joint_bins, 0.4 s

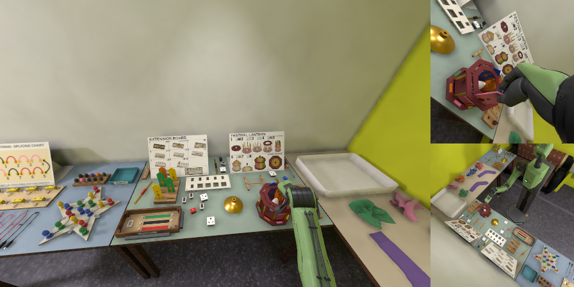R joints 16 14 108 -80 -20, 564 -285 1007, 12 -43 -89, 97 23 2, 0, tips 14 39 124, 23 54 125, 6 53 126, -10 43 56. Torso joints 821. Base. Camera 138 8 1594, 81 8 -58, 10 -99 0

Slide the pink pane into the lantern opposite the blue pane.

128 128 128 128 128 0 128 128 128 128 128 128 128 128 128 128 128 128 99 128 128 128
